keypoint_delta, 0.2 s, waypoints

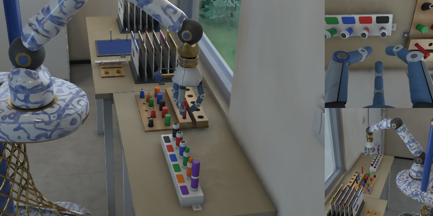R 90 717 1271, -1 100 0, 35 0 94, 30, tips 0 -23 147, 20 11 147, -20 12 147. Base. Camera 867, 1 49 87, 100 -3 0

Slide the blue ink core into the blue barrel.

R499501550501501506498500497t500500500i500500500m500500500 B500500500
